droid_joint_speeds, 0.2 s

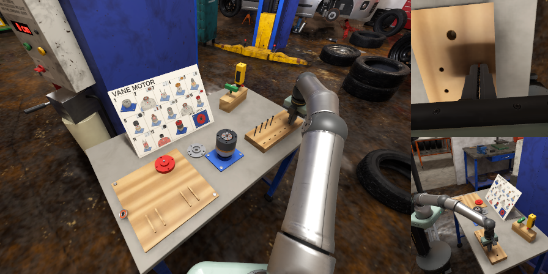R joints 24 64 16 41 -18 72 37, 730 -242 46, 6 -7 -100, -76 -65 0, 2. Torso joints 489. Base. Head 2 45. Camera 14 153 645, 70 3 -71, 4 -100 0

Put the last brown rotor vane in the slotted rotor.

[0.00, -0.02, 0.00, -0.02, 0.00, 0.03, 0.00, 1.00, 0.000, 0.000, 0.000, 0.00, 0.00, 0.00]
